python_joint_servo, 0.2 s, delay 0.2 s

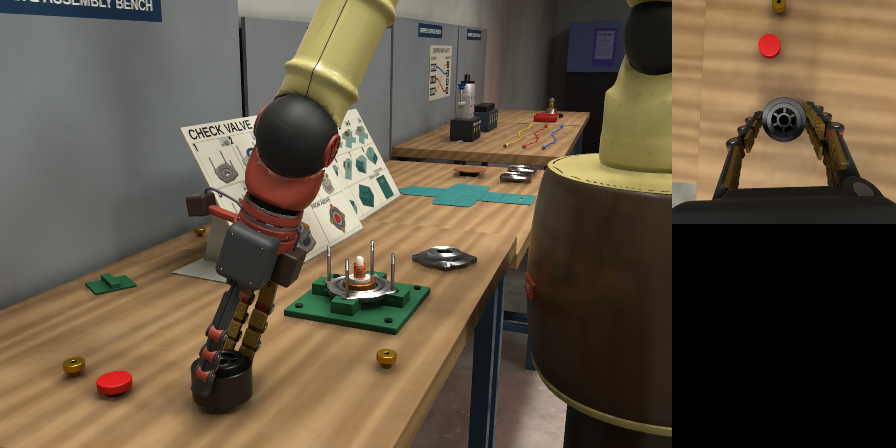R joints -34 31 37 83 -45 20 -91, 609 309 48, 34 -7 -94, -22 -97 -1, 67. Torso joints 332. Base. Camera 424 967 390, 8 -96 -26, -100 -8 0
arm.servo_j([-0.593, 0.536, 0.643, 1.448, -0.790, 0.351, -1.595])
arm.gripper.move(0.067)
torso.move(0.332)
base.move(0.000, 0.000, 0.000)

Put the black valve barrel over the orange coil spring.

arm.servo_j([-0.542, 0.361, 0.637, 1.611, -0.706, 0.406, -1.548])
arm.gripper.move(0.058)
